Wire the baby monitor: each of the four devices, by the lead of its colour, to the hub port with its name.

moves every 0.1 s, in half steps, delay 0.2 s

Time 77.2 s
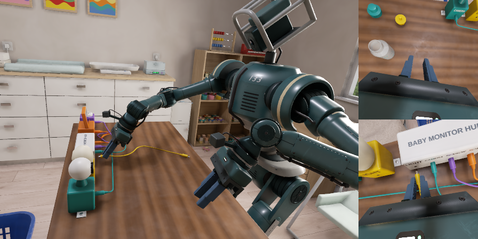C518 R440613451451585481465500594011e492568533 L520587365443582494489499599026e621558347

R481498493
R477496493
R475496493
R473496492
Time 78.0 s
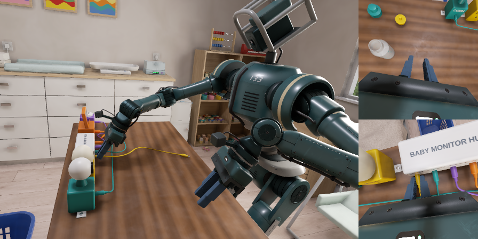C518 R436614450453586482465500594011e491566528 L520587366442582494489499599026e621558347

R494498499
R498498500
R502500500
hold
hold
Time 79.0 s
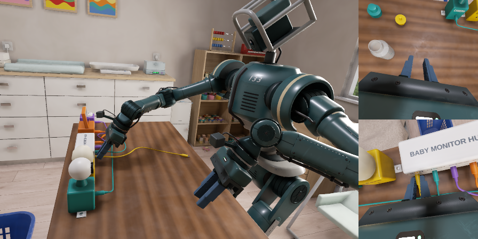C518 R436614450451585481465500594011e491567530 L520587365443582494489499599026e621558346

hold
R502496502500498500500
R508486503500494500500
R518474504500488500500
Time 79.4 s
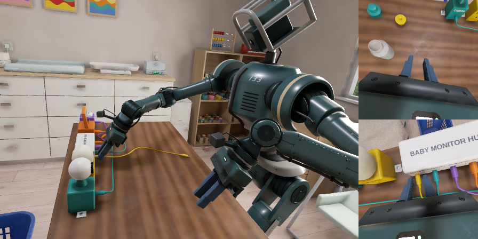C518 R436613450451585481465500594026e491567530 L520587365443582494489499599026e621558347

R527462508500480500500e495480536
R535464511500472500500
R539474511500466500500
R539486511500464500500
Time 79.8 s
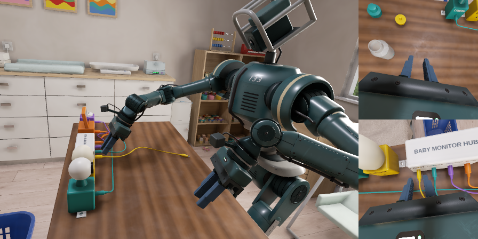C518 R441607451453585475454500589026e491564534 L520587365443582494489499599026e621558347

R539492511500462500500
R541496511500462498500
R541496513500462498500
R541496513500460500500
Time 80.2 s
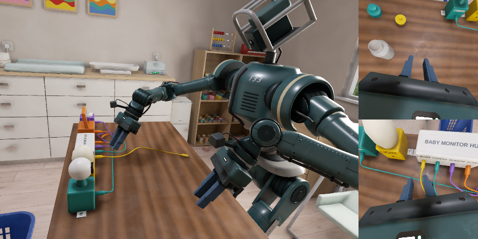C518 R450604454461584463431501573026e492562545 L520587365443582494489499599026e621558347

R541496513498460500500
R541496513498462498500
R541496513500462500500
R543496514500462500500
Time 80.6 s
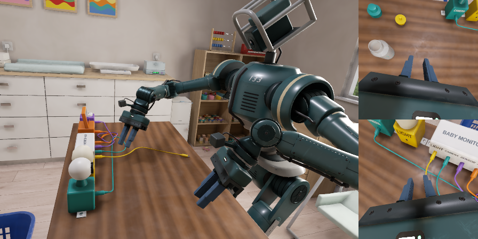C518 R459603457474584452413501549026e494561554 L520587365443582494489499599026e621558347

R542496516500462500500
R542496516500460500500
R542496516500460498500
R542498516500460498500
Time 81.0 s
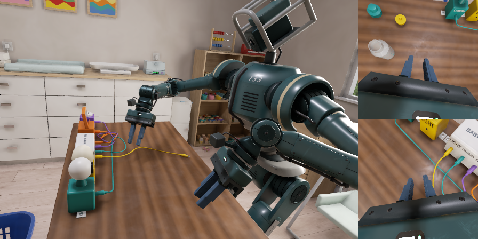C518 R468601460489584447403501523026e497560560 L520587366443582494489499599026e621558346

R542500516500462500500
R540502517500462500500
R540504517500460500500
R538506517498460500500
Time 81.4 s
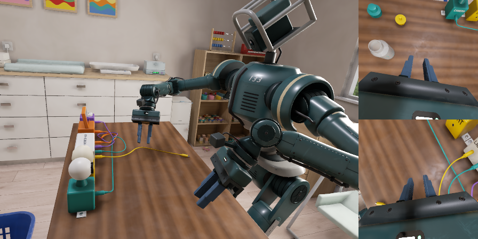C518 R477601464505584445400501493026e499559564 L520587365443582494489499599026e621558346

R538508517498462500500
R538508517500462498500
R540508517500462498500
R538508517500462500500
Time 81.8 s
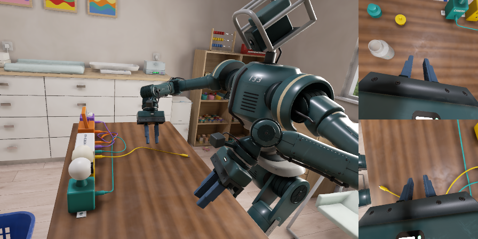C518 R486602468521583448407501465026e500559567 L520587366443582494489499599026e621558346

R538506517500460500500e498496500
R538506517500460500500
R536508519500462500500
R538508519500462500500
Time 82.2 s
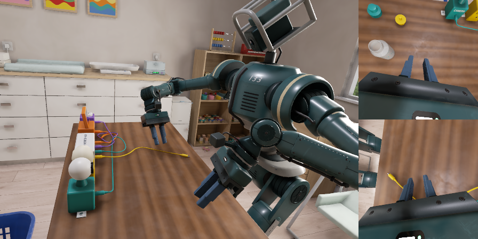C518 R494603472535583456421501439026e500559567 L520587365443582494489499599026e621558346

R536508519500462500500
R536508519500462500500
R536508521500462500500
R534508521500462500500
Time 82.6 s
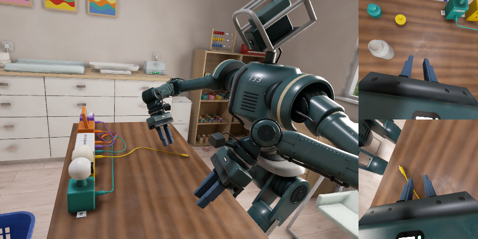C518 R502605476546582467442500419026e500560566 L520587365443582494489499599026e621558347

R532506518500464500500
R528506514500470500500
R519504511500480500500
R511502507500488500500
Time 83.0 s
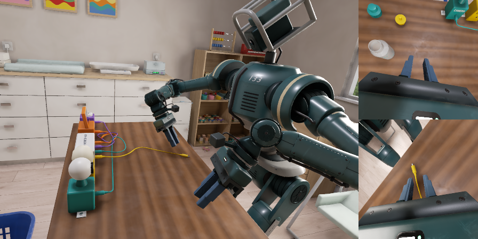C518 R510606480553582481467499406026e499561564 L520587365443582494489499599026e621558347

hold
hold
hold
R508510497
R519522494500502500500
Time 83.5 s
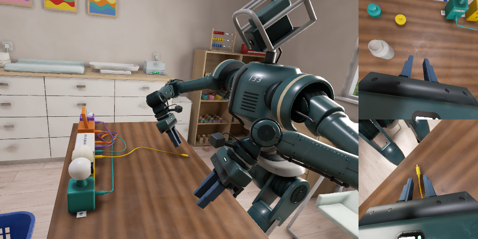C518 R512607481555582485474499403026e499561563 L520587365443582494489499599026e621558347

R529534492500504498500
R534540490500506498500
R527538491
R517532496
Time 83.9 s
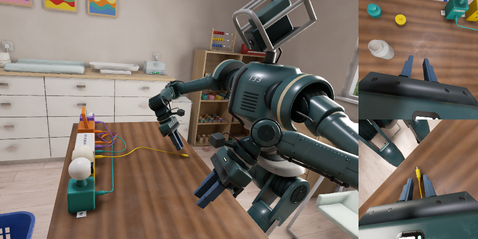C518 R516611480555582484473499404026e500564563 L520587365443582494489499599026e621558347

R506522499
R500512498
hold
hold
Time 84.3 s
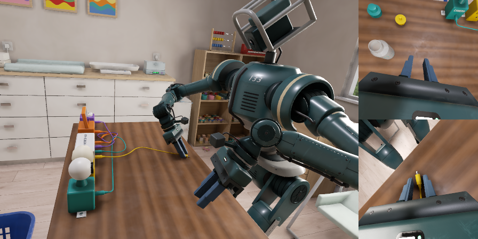C518 R520618479555582483471499404026e501567563 L520587365443582494489499599026e621558347

R500504500500500500474
hold
hold
hold
hold
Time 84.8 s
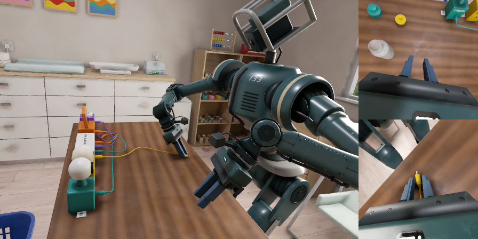C518 R520618479555582483471499404016e501567563 L520587366443582494489499599026e621558347

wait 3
R500494498500504500500
R500480498500510500500
R497462496500520500500
R489454491500526500500
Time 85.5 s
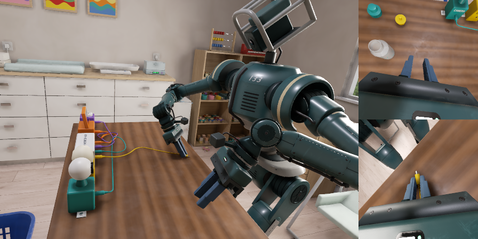C518 R520618479555582482470499405011e501567563 L520587365443582494489499599026e621558347

R480462481500532500500
R473476472500536500500
R468486470500538500500e496490501
R464492467500538500500
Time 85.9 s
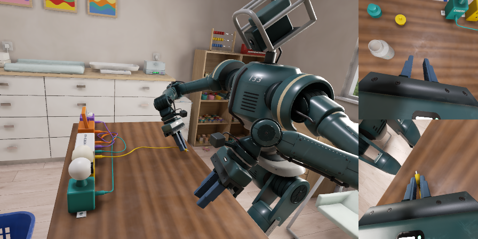C518 R518609477550582473453500412011e502564566 L520587365443582494489499599026e621558347

R464494467500538500500
R464494467500538500500
R464494467500538500500
R464496467500538500500
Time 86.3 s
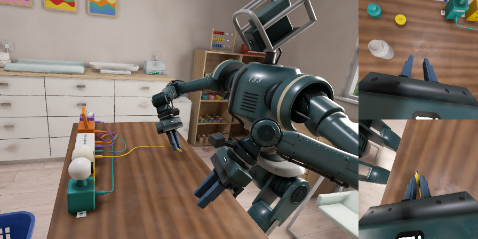C518 R510607470541582460430501429011e501563565 L520587365443582494489499599026e621558346

R462496467500538502500
R462494467500538502500
R464494467500538500500
R464494469500540500500
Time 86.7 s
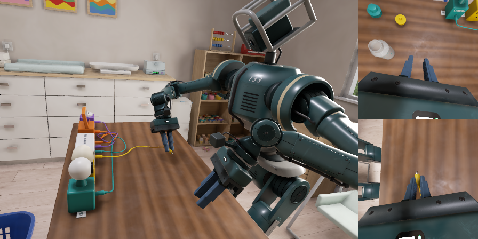C518 R502606462528582451412501452011e500563563 L520587365443582494489499599026e621558346

R461494471500540500500
R461494471500538500500
R462498469500538500500
R462500469500538502500
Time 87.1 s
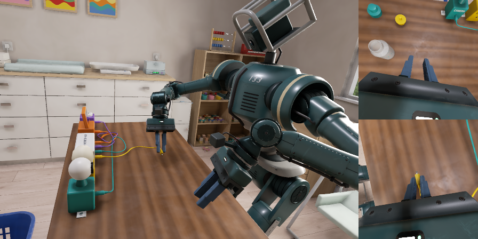C518 R494605455513583445402502480011e498564560 L520587365443582494489499599026e621558346

R463502471500540502500
R463502473500540500500
R463504473500538500500
R463506473500538500500
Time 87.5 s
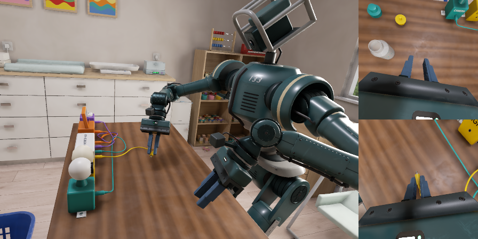C518 R486605448496583444400501509011e496566553 L520587365443582494489499599026e621558346

R463506473500540500500
R463504475500540500500
R465504475500538502500
R465504475500538502500
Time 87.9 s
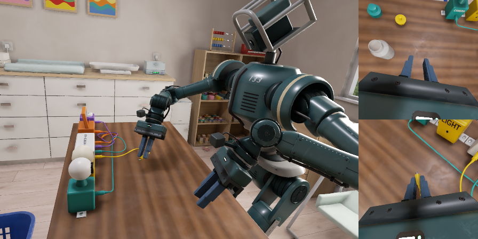C518 R477606442481583448407502537011e494568545 L520587365443582494489499599026e621558346

R465506475500538500500
R463504475500538500500
R465504475500538500500
R467504476500538500500
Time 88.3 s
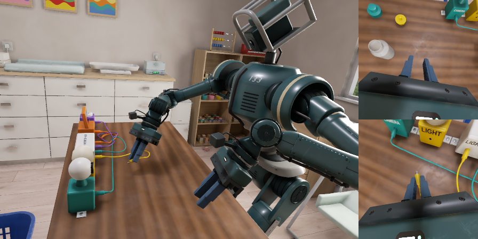C518 R470607437467584456422501562011e493571535 L520587365443582494489499599026e621558346

R465506475500538500500
R465508477500538500500
R464512481500534502500
R464516483500530502500
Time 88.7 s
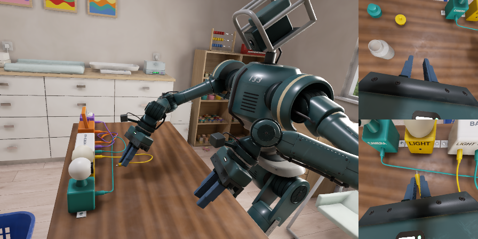C518 R462609431456584468443501582011e493572523 L520587365443582494489499599026e621558346

R471518488500522500500
R479514493500512500500
R490508499500506500500
hold
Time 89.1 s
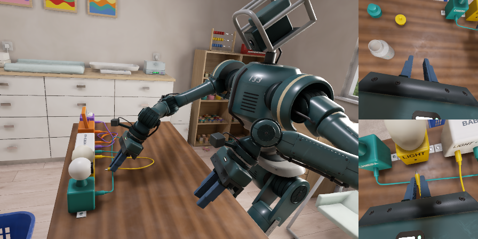C518 R454612427450584479463500593011e495572512 L520587365443582494489499599026e621558346

R500500500
hold
hold
R492500497
R485500494
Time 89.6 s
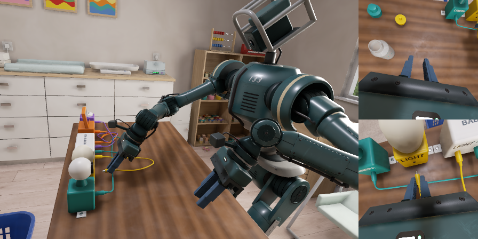C518 R452613427449584481465500594011e495572511 L520587365443582494489499599026e621558346

R479500491
R475500491
R475498493
R479498493
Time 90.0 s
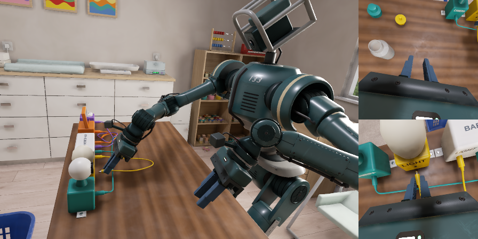C518 R449613426449584481465500594011e495571509 L520587365443582494489499599026e621558346

R481498493
R477496493
R475496493
R477496493
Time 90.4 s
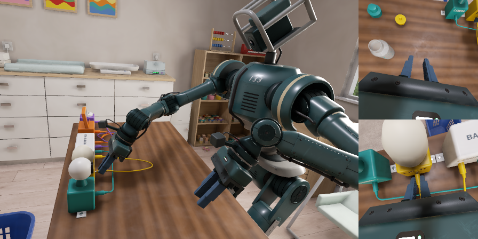C518 R445613424450585481465500594011e495569506 L520587366442582494489499599026e621558346

hold
hold
R486496496
R494498499
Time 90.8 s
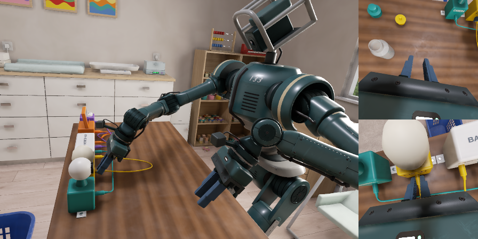C518 R444613424451585482465500594011e495568505 L520587366442582494489499599026e621558347

R498498500
R500500500
R502500500
hold
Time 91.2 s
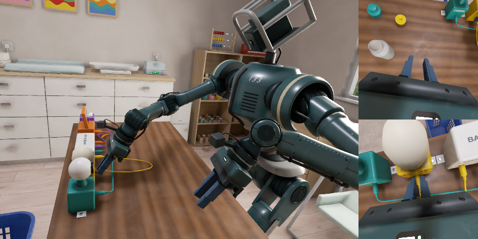C518 R444613424450584481465500594011e495569506 L520587365443582494489499599026e621558346

hold
R502498500500500500515
hold
hold
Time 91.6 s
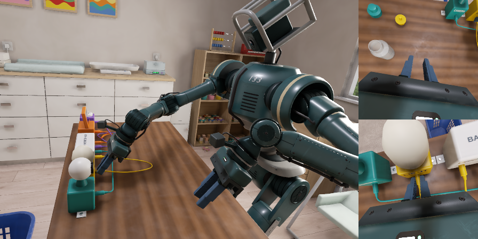C518 R444613424449584481465500594011e495569506 L520587365443582494489499599026e621558346

hold
R502496502
R508486503
R517472512500500500540
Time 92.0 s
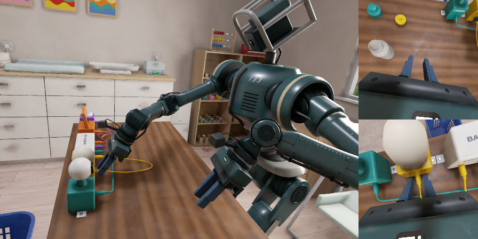C518 R445613424449584481465500594026e495569506 L520587365443582494489499599026e621558346

R523460525500500500540
R524458548500500500540
R521464573500500498535
R518474593
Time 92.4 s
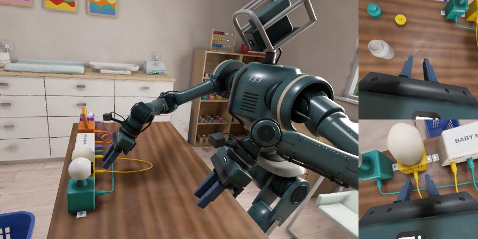C518 R449606428449584481465500594039e493568510 L520587365443582494489499599026e621558346

R515478605
R514480609
R514480611
R514482611
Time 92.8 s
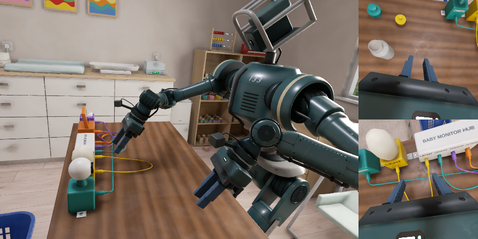C518 R452600449449584480465501594070e492568529 L520587365443582495489499599026e621558346

R512484612
R512488612
R514494611
R514498611e553464606
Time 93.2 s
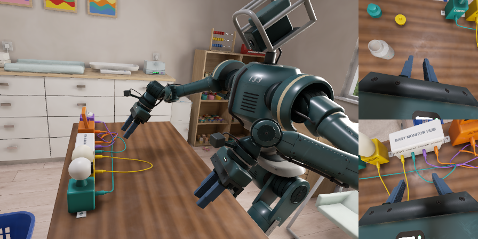C518 R455596473450584481465501594070e496566553 L520587365443582495489499599026e621558346

R512502612e563454605
R512502612
R514502611
R514504609
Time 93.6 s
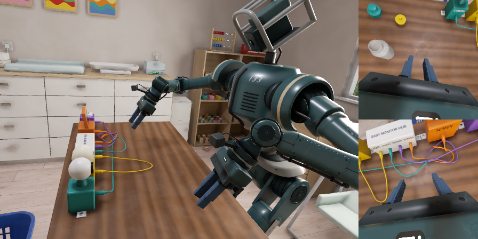C518 R458595498450584481465501594070e508559576 L520587365443582494489499599026e621558346

R513504605
R509502588
R506500561
R504502535
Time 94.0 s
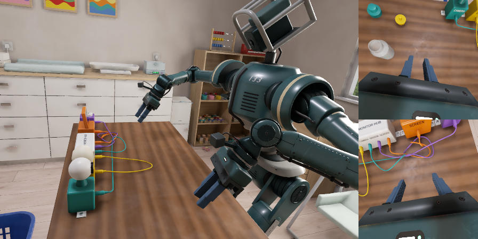C518 R461596521450584481465501594070e526544594 L520587366443582494489499599026e621558347

R502502514
hold
R500500500
hold
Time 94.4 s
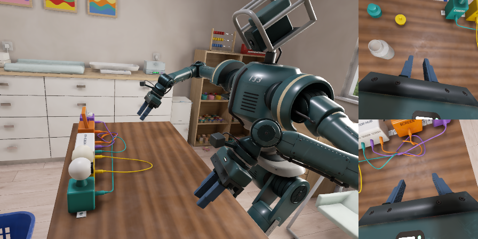C518 R462596528450584481466501594070e533536598 L520587365443582494489499599026e621558346

hold
hold
hold
hold
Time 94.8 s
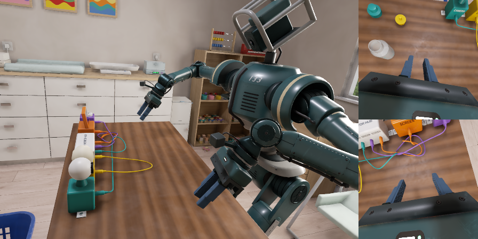C518 R462596528450585481466501594070e533536598 L520587365443582494489499599026e621558346

hold
hold
hold
hold
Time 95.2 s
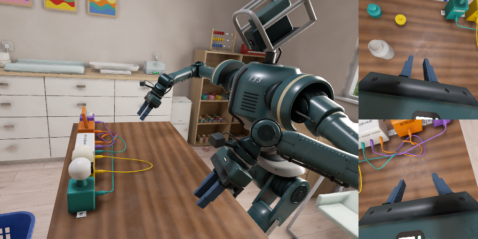C518 R462596528450585481466501594070e533536598 L520587365443582494489499599026e621558346

done
